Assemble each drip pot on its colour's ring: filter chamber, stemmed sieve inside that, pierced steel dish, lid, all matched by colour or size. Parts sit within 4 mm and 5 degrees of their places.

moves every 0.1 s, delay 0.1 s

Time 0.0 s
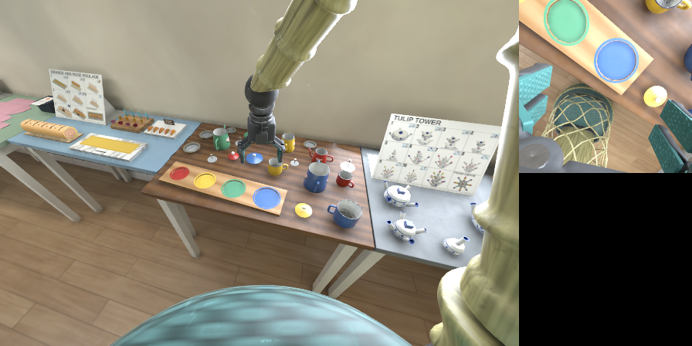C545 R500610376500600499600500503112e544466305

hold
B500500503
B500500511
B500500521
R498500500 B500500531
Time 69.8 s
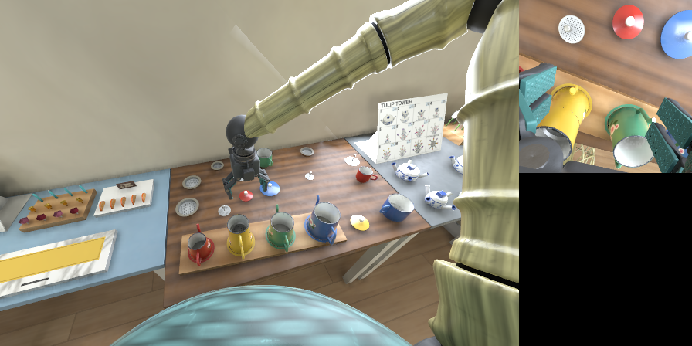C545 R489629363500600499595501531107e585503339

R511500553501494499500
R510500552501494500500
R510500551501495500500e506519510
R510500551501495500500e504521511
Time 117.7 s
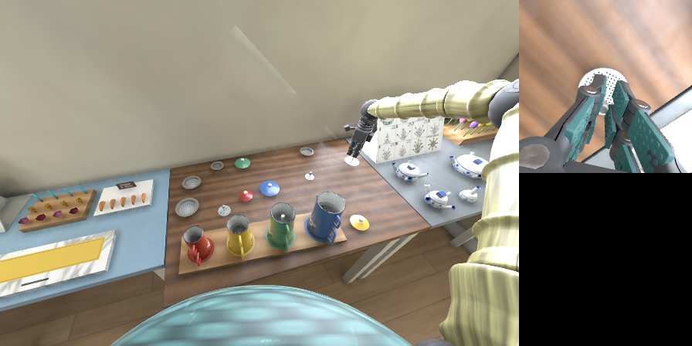C545 R620658442500600500568500573011e629543336

hold
hold
hold
R499496500
R498491498
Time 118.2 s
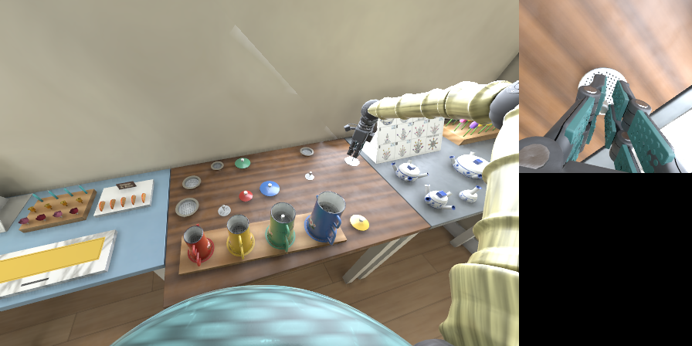C545 R620658442500600500568500573011e630543336

R495480493
R491470487
R485462479
R481459472e511467476
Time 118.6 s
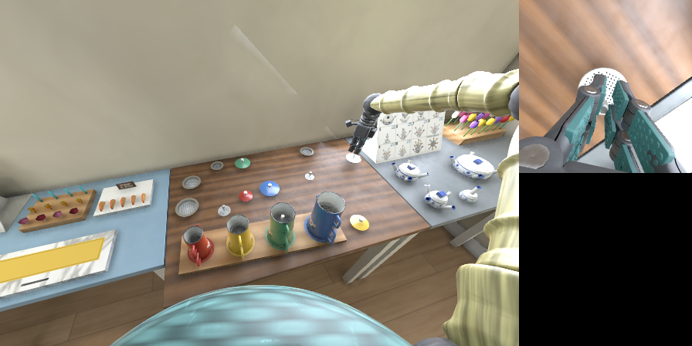C545 R616646436500600501568499573011e632533330

R478460468
R477462466
R477463465
R476463465e508473472
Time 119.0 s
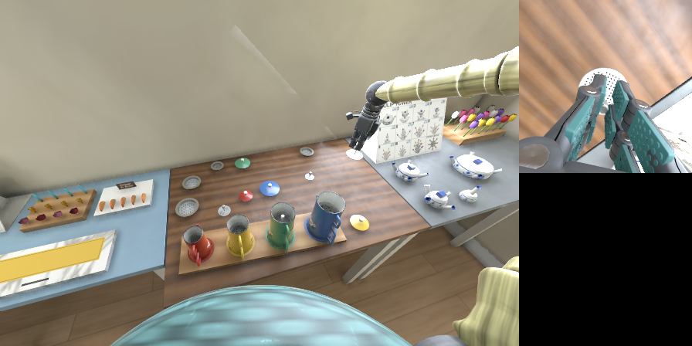C545 R606629422500600501568499573011e636518318

R476464464
R476465464
R474469463
R472475460e505480475
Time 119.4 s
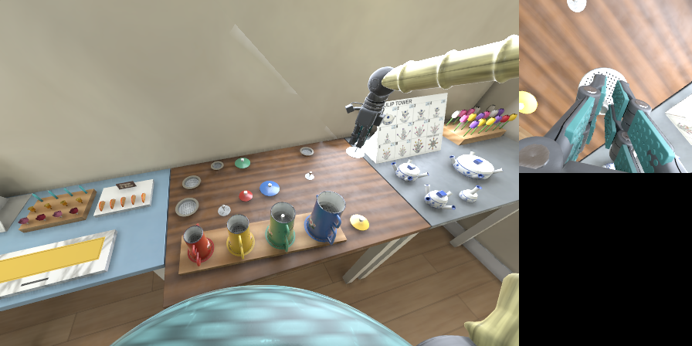C545 R595614406500600501568499573011e638506305

R470484457e505484477
R470493456e503486480
R470498455e501487482
R469499456e500487484
